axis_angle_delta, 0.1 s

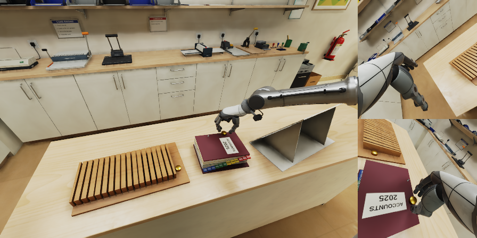R 619 -351 97, 1 -1 -100, 63 78 0, 33, tips 15 26 134, 26 75 136, 7 75 135, -11 44 71. L 429 500 377, 0 0 -100, -100 -1 0, 104, tips 9 10 133, 25 -112 135, 6 -113 135, -11 -113 131. Base. Head -12 38. Camera 139 -16 586, 77 -17 -62, -21 -98 0

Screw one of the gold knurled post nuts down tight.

right position: -0.1 0.1 0.1; rotation: 0.00 0.04 1.00 18.6; gripper: 3.3; thumb: 0.0 0.0 0.0; index: 0.0 -0.1 0.0; ring: 0.0 0.0 0.0
left position: 0.0 -0.2 0.1; rotation: 0.97 0.24 -0.07 0.1
base: 0.0 0.0 0.0
head: -0.1 0.0
